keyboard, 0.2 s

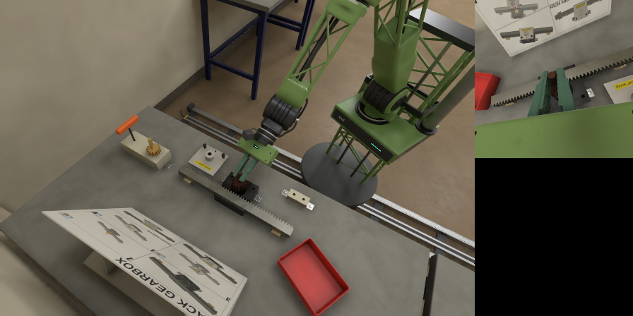R 27 648 393, -52 56 -64, -78 0 63, 13. Base. Camera 763, 3 81 59, 100 -4 0

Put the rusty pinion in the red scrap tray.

> d14 r18 s18 q3 x13
